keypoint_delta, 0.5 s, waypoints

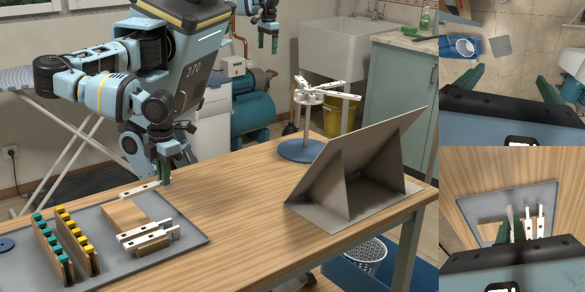R -150 634 1149, 1 100 -1, 62 -2 -79, 9. L 213 531 2173, 0 100 0, -41 0 91, 110. Base. Camera 770, 0 42 91, 100 0 0

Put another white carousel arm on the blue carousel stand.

R634406615501499491498500514 L500500500 B500500500
